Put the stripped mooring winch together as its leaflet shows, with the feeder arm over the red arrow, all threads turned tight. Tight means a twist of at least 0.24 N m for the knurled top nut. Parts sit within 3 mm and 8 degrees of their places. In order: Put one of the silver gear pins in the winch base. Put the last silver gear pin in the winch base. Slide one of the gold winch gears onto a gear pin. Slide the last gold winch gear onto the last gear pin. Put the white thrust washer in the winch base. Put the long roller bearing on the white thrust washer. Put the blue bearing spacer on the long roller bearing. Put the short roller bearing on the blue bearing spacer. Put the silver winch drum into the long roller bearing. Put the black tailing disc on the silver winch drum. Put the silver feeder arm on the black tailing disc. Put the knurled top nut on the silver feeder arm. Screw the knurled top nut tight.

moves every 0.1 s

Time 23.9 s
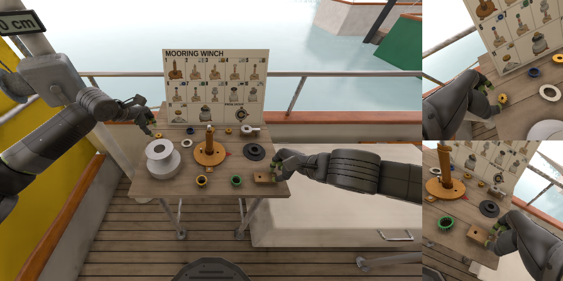C547 R548610314477597499499500600009t515530625i515563625m506544575r490540566l479539560e630554254 L440606362526597500500500400023t515480624i515426626m507457574r490460566l479461560e382577275 E500538

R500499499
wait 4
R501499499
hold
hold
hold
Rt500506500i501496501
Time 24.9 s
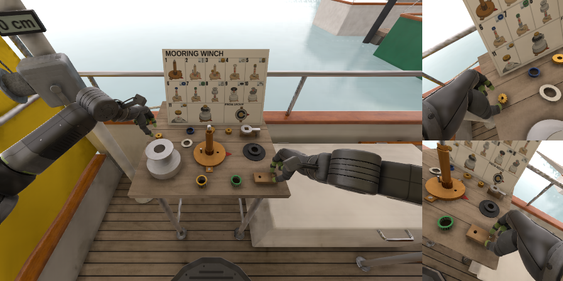C547 R548610314477597500499500600009t515530625i515563625m506544575r490540566l479539560e630555254 L440606362526597500500500400023t515480624i515426626m507457574r490460566l479461560e382577275 E500538

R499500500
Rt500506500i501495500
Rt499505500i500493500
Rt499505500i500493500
